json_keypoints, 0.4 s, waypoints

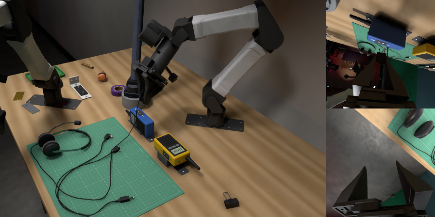R 397 -297 915, -4 1 -100, -4 100 1, 75. L 140 72 910, 53 -45 -71, 59 80 -7, 21. Camera 1012 304 1456, -82 -16 -54, -20 98 2
{"right": {"points": [401.6, -298.0, 1034.6, 399.5, -344.3, 914.1, 395.3, -249.4, 915.2]}, "left": {"points": [75.7, 126.1, 996.0, 151.9, 88.0, 908.9, 127.6, 55.1, 911.8]}}

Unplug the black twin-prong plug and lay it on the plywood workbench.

{"left": {"points": [72.9, 133.0, 1002.7, 124.9, 112.6, 895.4, 116.1, 83.4, 901.1]}}
